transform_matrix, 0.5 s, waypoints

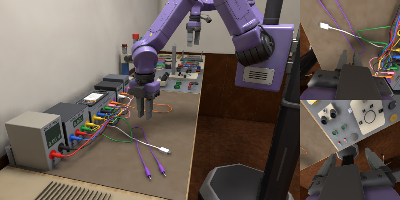R 447 -142 260, 0 0 -100, 0 -100 0, 94. L 347 525 88, 1 0 -100, 100 8 1, 22. Base. Camera -35 1086 412, 50 -78 -37, -84 -54 0
right matrix: 1.000 -0.002 -0.002 0.447 -0.002 -1.000 0.004 -0.142 -0.002 -0.004 -1.000 0.260; gripper: 0.094
left matrix: -0.081 0.997 0.006 0.347 0.997 0.081 -0.004 0.525 -0.005 0.006 -1.000 0.088; gripper: 0.022
base: 0.000 0.000 0.000

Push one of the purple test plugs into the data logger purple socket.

right matrix: 1.000 -0.002 -0.002 0.447 -0.002 -1.000 0.003 -0.142 -0.002 -0.003 -1.000 0.260
left matrix: -0.702 0.713 0.005 0.217 0.713 0.702 -0.004 0.644 -0.006 0.000 -1.000 0.078
